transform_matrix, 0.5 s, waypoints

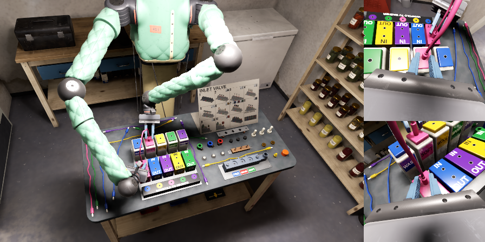R 773 -158 90, -81 29 -50, 34 94 0, 23. L 637 -111 148, 76 -7 -65, -8 -100 1, 23. Base. Camera 1426 -118 1210, -64 14 -76, 13 99 8
right matrix: -0.473 0.336 -0.814 0.773 0.173 0.942 0.289 -0.158 0.864 -0.005 -0.504 0.090; gripper: 0.023
left matrix: 0.650 -0.081 0.756 0.637 -0.047 -0.997 -0.066 -0.111 0.758 0.008 -0.652 0.148; gripper: 0.023
base: 0.000 0.000 0.000

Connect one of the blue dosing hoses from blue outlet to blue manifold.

right matrix: -0.511 0.308 -0.803 0.815 0.172 0.951 0.256 -0.180 0.842 -0.007 -0.539 0.099
left matrix: 0.691 -0.067 0.719 0.609 -0.043 -0.998 -0.052 -0.121 0.721 0.005 -0.693 0.147
